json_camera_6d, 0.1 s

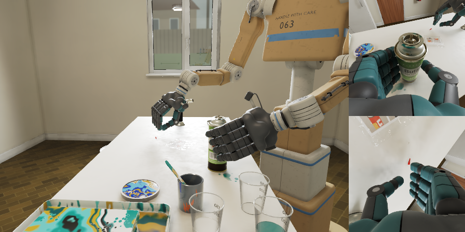R -65 41 1196, -52 84 12, -76 -40 -51, 17, tips 0 -23 180, 43 20 184, 14 20 184, -14 20 184, -43 20 184. L 158 86 796, -77 37 51, 48 -20 86, 59, tips 0 52 180, 43 -32 183, 14 -33 183, -14 -32 183, -43 -32 183. Camera 365, -1 -98 -22
{"right": {"position": [-0.065, 0.041, 1.196], "rotation": [0.383, 0.354, -0.853, -0.762, -0.401, -0.508], "gripper": 0.017, "thumb": [0.000, -0.023, 0.180], "index": [0.043, 0.020, 0.184], "middle": [0.014, 0.020, 0.184], "ring": [-0.014, 0.020, 0.184], "little": [-0.043, 0.020, 0.184]}, "left": {"position": [0.158, 0.086, 0.796], "rotation": [-0.420, -0.907, 0.024, 0.476, -0.198, 0.857], "gripper": 0.059, "thumb": [0.000, 0.052, 0.180], "index": [0.043, -0.032, 0.183], "middle": [0.014, -0.033, 0.183], "ring": [-0.014, -0.032, 0.183], "little": [-0.043, -0.032, 0.183]}}

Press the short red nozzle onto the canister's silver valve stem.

{"right": {"position": [-0.086, 0.059, 1.193], "rotation": [0.359, 0.367, -0.858, -0.760, -0.419, -0.497], "gripper": 0.017, "thumb": [0.000, -0.024, 0.181], "index": [0.043, 0.019, 0.184], "middle": [0.014, 0.019, 0.184], "ring": [-0.014, 0.020, 0.184], "little": [-0.043, 0.019, 0.184]}, "left": {"position": [0.158, 0.086, 0.796], "rotation": [-0.417, -0.909, 0.025, 0.477, -0.195, 0.857], "gripper": 0.044, "thumb": [0.000, 0.036, 0.178], "index": [0.043, -0.025, 0.181], "middle": [0.014, -0.025, 0.181], "ring": [-0.014, -0.025, 0.181], "little": [-0.043, -0.025, 0.181]}}
